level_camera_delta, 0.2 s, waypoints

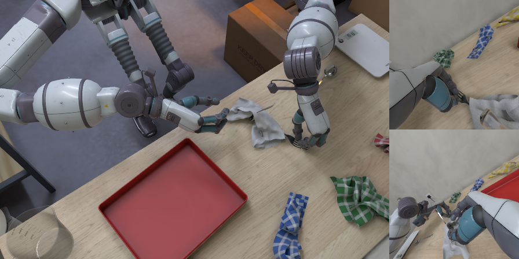R 68 824 549, 82 32 47, 50 0 -87, 26, tips 21 35 153, 30 81 154, 6 81 155. L 330 920 499, -5 100 -3, -58 0 81, 0, tips 22 -48 151, 30 -66 152, 6 -69 151. Base. Camera 1790, 0 87 50, 100 0 0

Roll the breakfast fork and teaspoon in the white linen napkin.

R501501499500500500501t500500500i500500500m500500500 L510506493500500500506t500501501i500495501m500496502 B500500500
